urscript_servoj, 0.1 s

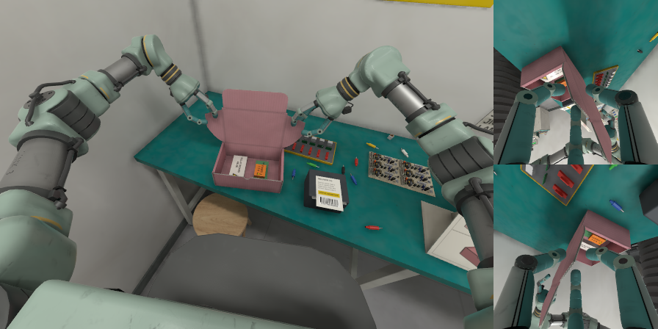R joints 78 27 -61 68 129 -100 -105, 623 -87 991, 3 59 -81, -100 10 3, 36, tips 0 -26 147, 23 13 146, -23 13 147. L joints 86 38 -76 56 -97 102 -10, 630 222 991, 2 -59 -81, 100 5 -2, 37, tips 0 26 146, 23 -14 146, -23 -13 147. Torso joints 345. Base. Head 9 49. Camera 104 12 1376, 64 10 -76, 15 -99 0
servoj([1.3638, 0.4692, -1.0658, 1.1837, 2.2509, -1.7501, -1.8382]) # right
rq_move(190) # right
set_thumb([0.000, -0.026, 0.147]) # right
set_index([0.023, 0.013, 0.146]) # right
set_middle([-0.023, 0.013, 0.147]) # right
servoj([1.5001, 0.6551, -1.3337, 0.9803, -1.6881, 1.7818, -0.1818]) # left
rq_move(189) # left
set_thumb([0.000, 0.026, 0.146]) # left
set_index([0.023, -0.014, 0.146]) # left
set_middle([-0.023, -0.013, 0.147]) # left
set_torso([0.345])
set_base([0.000, 0.000, 0.0000])
set_head([0.1514, 0.8615])

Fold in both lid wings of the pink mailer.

rq_move(206) # right
set_thumb([0.000, -0.020, 0.147]) # right
set_index([0.019, 0.011, 0.146]) # right
set_middle([-0.018, 0.010, 0.147]) # right
rq_move(203) # left
set_thumb([0.000, 0.021, 0.146]) # left
set_index([0.019, -0.012, 0.146]) # left
set_middle([-0.019, -0.011, 0.147]) # left
set_base([0.000, 0.000, -0.0004])
